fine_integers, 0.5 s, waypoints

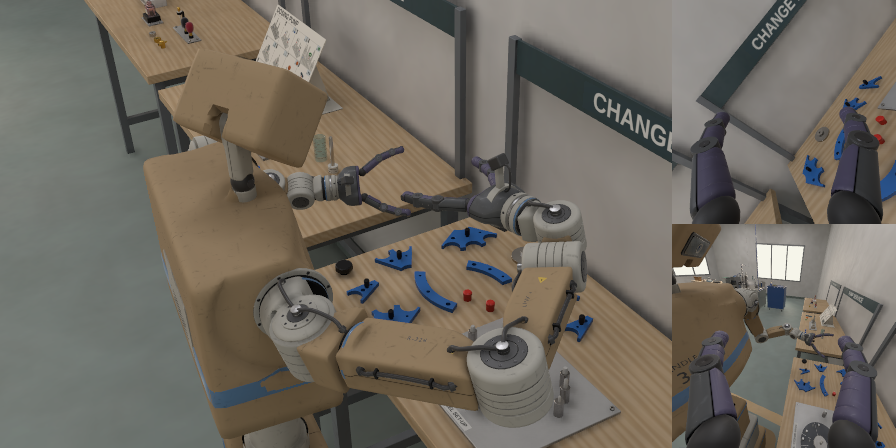R 320 -85 638, -29 95 -7, 96 29 2, 126, tips 0 -74 146, 0 74 147. L 463 450 312, 95 -31 2, -20 -65 -73, 126, tips 0 75 146, 0 -74 147. Base. Camera -205 -1190 1365, 24 80 -55, 94 -34 -7
32040,-8542,63785,-10165,-14080,-9801,12610,0,-7437,14613,0,7362,14675,46314,45022,31162,-16688,10645,-19571,12610,0,7452,14604,0,-7396,14660,0,0,0

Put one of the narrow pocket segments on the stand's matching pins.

32072,-8536,63778,-10160,-14082,-9811,12610,0,-7436,14613,0,7360,14675,38884,46571,14884,-26210,6379,-15395,12610,0,7458,14601,0,-7410,14652,0,-1,0
